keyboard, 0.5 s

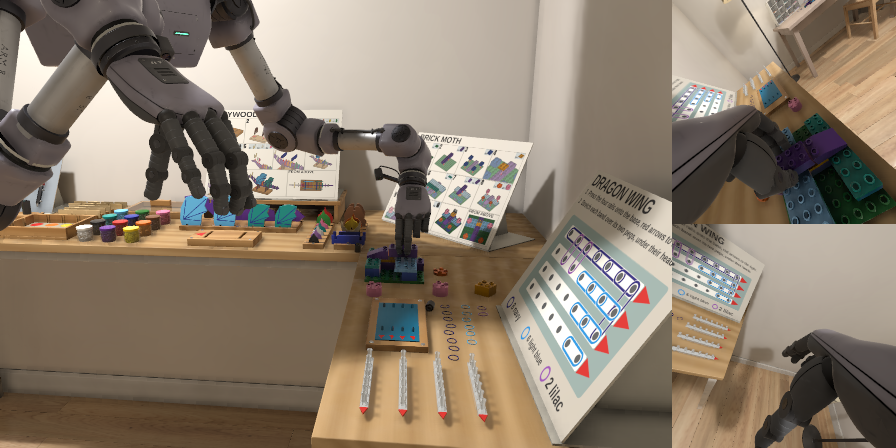R -144 107 550, 0 100 0, 88 0 -48, 96, tips 15 -12 123, 26 105 124, 5 106 125, -16 106 122, -40 102 103. L 148 354 1190, -2 100 0, 13 0 99, 25, tips 14 -26 124, 22 -66 125, 5 -66 125, -12 -43 56, -28 -40 51. Base. Camera 414, 0 25 97, 100 1 0

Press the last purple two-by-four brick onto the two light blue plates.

L> f3 x15
